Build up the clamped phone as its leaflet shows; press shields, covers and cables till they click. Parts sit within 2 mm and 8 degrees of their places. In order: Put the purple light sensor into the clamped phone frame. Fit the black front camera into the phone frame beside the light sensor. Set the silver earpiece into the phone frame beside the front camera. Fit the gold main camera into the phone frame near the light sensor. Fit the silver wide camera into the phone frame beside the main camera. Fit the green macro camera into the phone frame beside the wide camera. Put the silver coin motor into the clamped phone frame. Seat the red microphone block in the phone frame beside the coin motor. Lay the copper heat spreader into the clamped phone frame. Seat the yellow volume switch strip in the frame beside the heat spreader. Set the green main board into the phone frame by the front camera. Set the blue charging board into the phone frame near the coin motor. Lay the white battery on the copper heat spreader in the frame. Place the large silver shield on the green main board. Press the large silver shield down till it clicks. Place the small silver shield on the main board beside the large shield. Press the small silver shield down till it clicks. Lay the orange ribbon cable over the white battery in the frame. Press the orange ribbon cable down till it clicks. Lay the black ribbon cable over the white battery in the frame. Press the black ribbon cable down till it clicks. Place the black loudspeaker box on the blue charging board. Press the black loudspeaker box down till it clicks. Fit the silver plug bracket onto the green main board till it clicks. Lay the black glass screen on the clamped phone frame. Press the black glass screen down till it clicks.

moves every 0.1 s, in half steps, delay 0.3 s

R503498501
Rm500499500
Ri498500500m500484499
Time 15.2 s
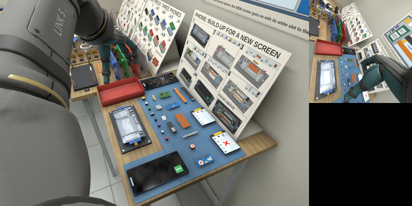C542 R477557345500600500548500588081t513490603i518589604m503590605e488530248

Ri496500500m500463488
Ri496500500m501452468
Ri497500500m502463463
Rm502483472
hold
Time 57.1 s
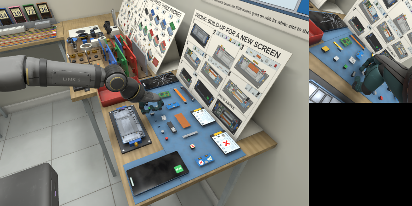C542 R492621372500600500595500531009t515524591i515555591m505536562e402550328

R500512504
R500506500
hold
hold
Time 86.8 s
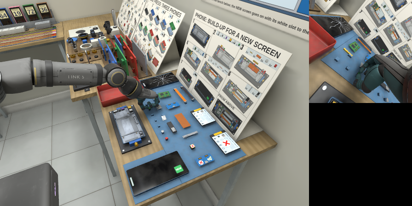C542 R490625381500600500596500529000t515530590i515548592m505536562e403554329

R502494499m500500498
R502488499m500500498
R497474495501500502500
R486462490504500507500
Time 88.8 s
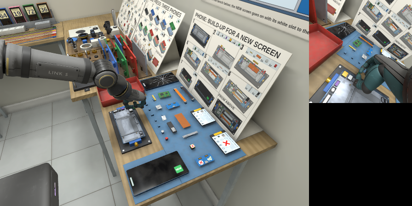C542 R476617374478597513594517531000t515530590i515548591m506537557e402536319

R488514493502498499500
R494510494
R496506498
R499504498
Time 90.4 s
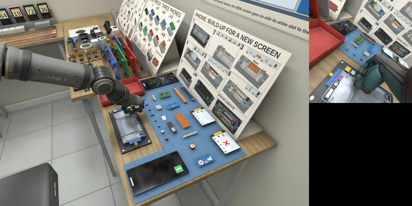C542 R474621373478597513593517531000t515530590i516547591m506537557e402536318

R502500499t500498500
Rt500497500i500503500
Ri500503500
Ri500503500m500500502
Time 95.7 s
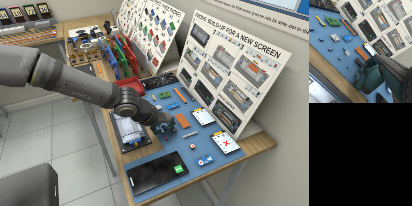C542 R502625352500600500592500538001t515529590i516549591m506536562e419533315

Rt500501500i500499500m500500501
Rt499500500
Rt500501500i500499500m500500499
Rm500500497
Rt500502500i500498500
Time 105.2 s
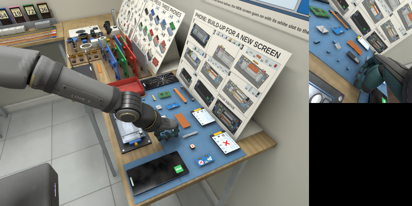C542 R505625345500600499596500529000t514530590i515548592m506536562e418534316

Ri500498499
R501494497t500502500m500500498
R501486497m500500498
R494472499502500503500
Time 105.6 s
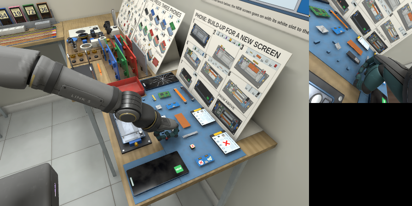C542 R505625345500600499596500529000t515530590i515547591m506536559e418534316

R479460501505500508500m500501499
R454458506512500518500
R420472509520500530500
R411486510522500534500
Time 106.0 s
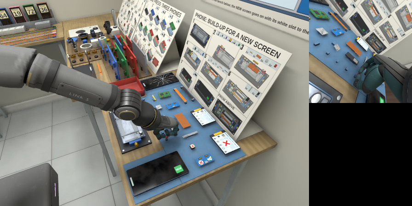C542 R504621345498600501596502529000t515530590i516547591m506536558e416532315

R426496507517500530500
R456498505510500520500
R479500501
hold
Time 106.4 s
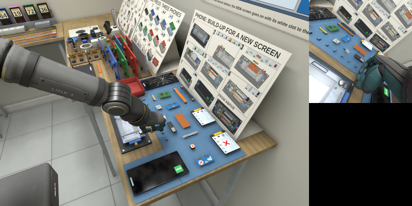C542 R490617347481597512594514530000t515530590i516547591m506537558e413525308

R499500498501500502500
R502500499
hold
hold
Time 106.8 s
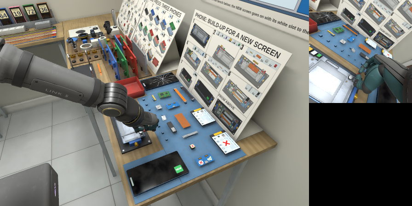C542 R487617347477596514594518531000t515530590i516547591m506537558e413524306

hold
R499502498
R498504497
R492510495
R488514493499498498500
R488514493
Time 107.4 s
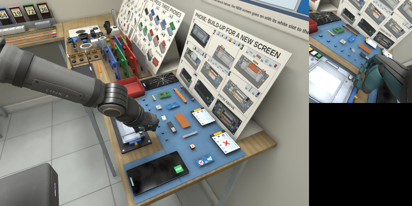C542 R486617347477596514593518531000t515530590i516547591m506537558e413524306

R492510495
R498506497
R499504498
R500506500
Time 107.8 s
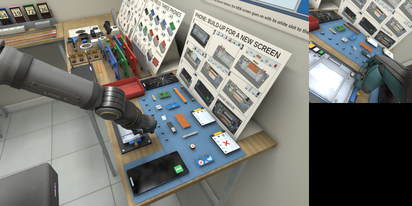C542 R484620346477596513593517531000t515530590i516547591m506537558e413524306

R500506500
hold
hold
R505500497
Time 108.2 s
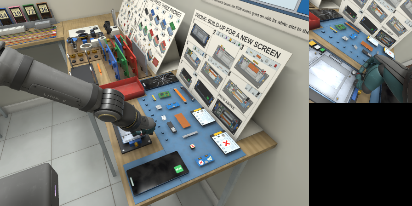C542 R484621346477596514593518531000t515530590i516547591m506537558e413524306

R508500495
hold
Rt500503498i500498500
hold
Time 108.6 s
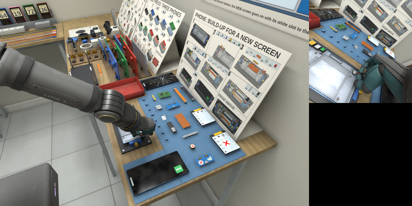C542 R484621346477596513593517531000t515530590i516547591m506537558e414524306

Rt500502499i500499500
hold
Rt500501501i500501501m499499505
Rt500502501
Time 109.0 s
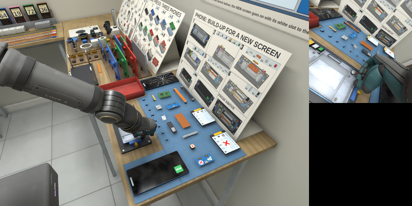C542 R485621346477596514593517531000t515531589i516546591m506537558e414524306

Rt500499501i499504500m500499503
Rt500497501i499506500m500501501
Rt500496500
hold
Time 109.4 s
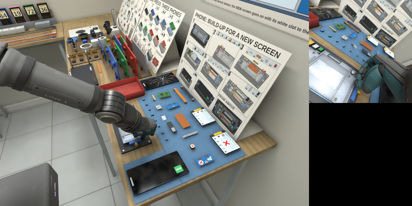C542 R485621346477596514593517531000t515530591i516547592m505536562e414524306

Ri500501500
hold
hold
R502496499499500498500
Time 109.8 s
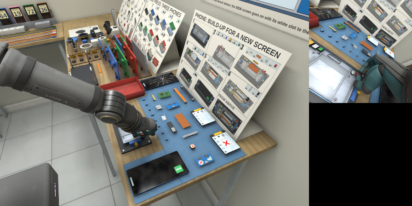C542 R485621346477596514593517531005t514527591i515552592m505537562e414524306

R502492499498500497500t500501500
R500486496490500485500
R498482494481498471500
R498482494479496464500
R500484496481496467500
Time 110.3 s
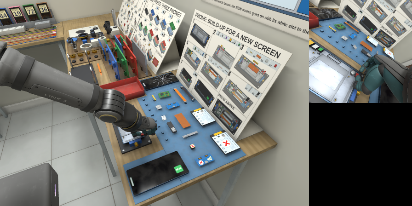C542 R485620345482598510594514531005t515527591i515552592m505537562e412524306

R501490497489498479500
R501496497
hold
hold
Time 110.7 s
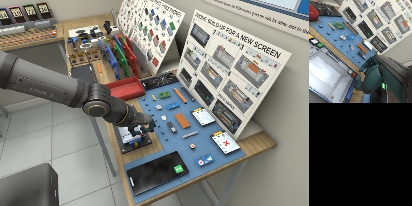C542 R485617345499600500595501532005t515527591i515552592m505537562e401527310

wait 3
R496500498497500509500t500496500i500504500
R490502499493500519500
R481504500489500531500
R477506501488500536500i499501500
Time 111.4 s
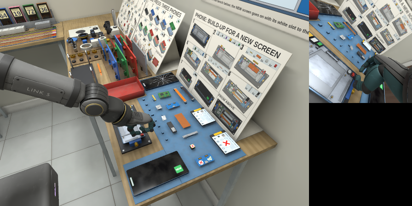C542 R485617344499600499595501532005t515527591i515553592m505537562e400528310

R483508499491500530500
R492512498
R499512498
R500510500
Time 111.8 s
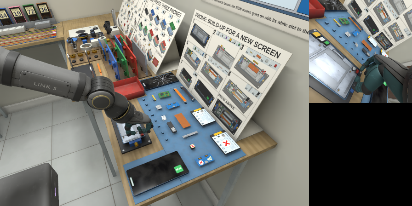C542 R481619344479597492592522531010t515524591i514556592m505537562e402530313

hold
R502502499
hold
hold
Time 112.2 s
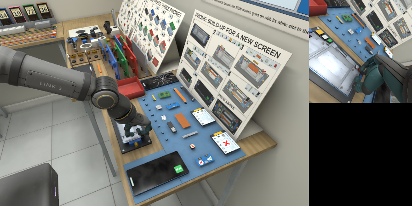C542 R480620345478597492592523531010t515524591i514555591m505537562e403531313

Ri500501500
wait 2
R501500497i500501501
R498500497
hold
Ri499501501
hold
R502496499501500497500
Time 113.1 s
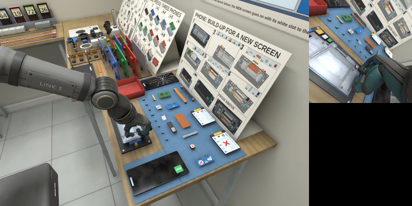C542 R480620344478597492592523531010t514523591i515555591m505537562e403530313

R506490498503500493500
R515486497507500481500
R525484498511500469500
R526488500512500466500
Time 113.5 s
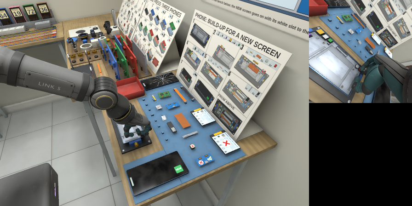C542 R481619344481598493593520531011t514523591i514556592m505537562e402530313

R521492499509500473500i500499499
R513498499
hold
R503500498502500499500
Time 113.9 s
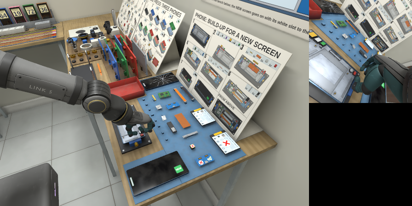C542 R485617344497600499595503532011t515523591i514556592m505537562e400528310

hold
hold
hold
hold
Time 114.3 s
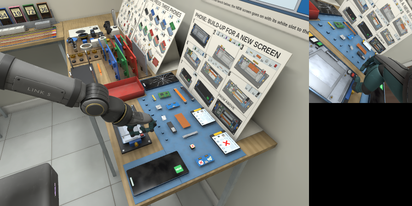C542 R485617344500600500595500532011t515523591i514556591m505537562e400528310

R508498505t499494500i499506500
R521498510t499491501i499508500
R551500527
R582500542t500496499
R611500557t500499499
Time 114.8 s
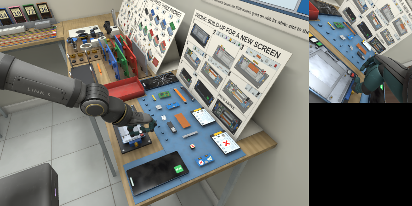C542 R486617345500600500595500532017t514519591i514560591m505537562e401528310

R623500565
R623508565502502499500
R612516559
R582524542
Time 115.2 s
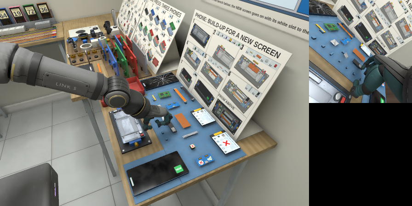C542 R503617354499600499595501532023t514515591i513564591m505537562e413537319

R551522527
R522516512
hold
hold
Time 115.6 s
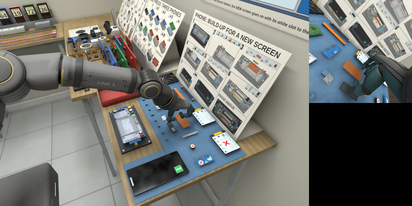C542 R519621362499600499595501531023t514515591i513564591m505537562e426549325

hold
hold
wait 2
R501502502
R503506505500498500500
